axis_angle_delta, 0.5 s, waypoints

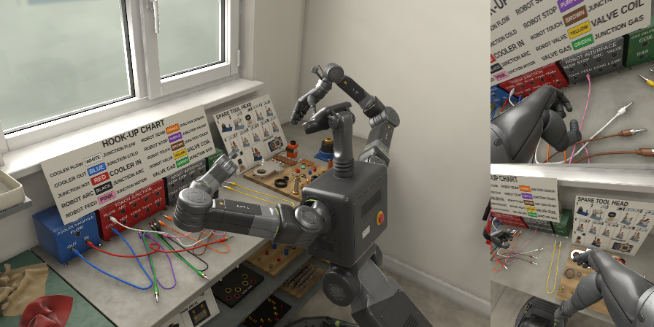R 396 -281 332, -27 55 -79, 94 -3 -34, 96, tips 15 -12 123, 21 106 124, 4 106 125, -13 107 122, -28 104 102. L 522 158 108, 6 -22 -97, -97 -26 0, 8, tips 18 -30 106, 18 -64 108, 6 -43 74, -10 -40 66, -22 -39 59. Base. Camera -436 1108 974, 56 -68 -47, -77 -64 2

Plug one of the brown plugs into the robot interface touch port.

right position: 0.0 0.0 0.0; thumb: 0.0 0.0 0.0
left position: -2.4 -6.8 -3.6; rotation: 0.03 0.01 -1.00 13.1; thumb: 0.0 0.1 0.0; index: 0.0 0.0 0.0; middle: 0.0 0.0 0.0; ring: 0.0 0.1 -0.1; little: 0.0 0.0 0.0
base: 0.0 0.0 0.0
